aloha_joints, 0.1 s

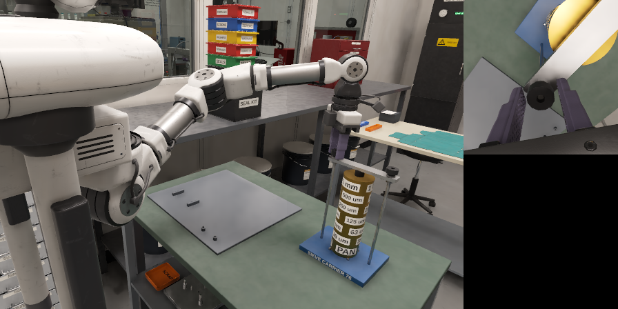R joints -19 115 89 71 67 99 -13, 795 -195 1144, 1 1 -100, -66 -75 -1, 36. Torso joints 666. Base. Camera 8 -515 1440, 69 62 -37, 68 -73 4
[-0.327, 2.003, 1.551, 1.238, 1.175, 1.726, -0.218, 0.33, 0.666, 0.000, 0.000, 0.000]

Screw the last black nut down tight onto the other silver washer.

[-0.330, 2.024, 1.579, 1.237, 1.142, 1.705, -0.722, 0.33, 0.666, 0.000, 0.000, 0.000]
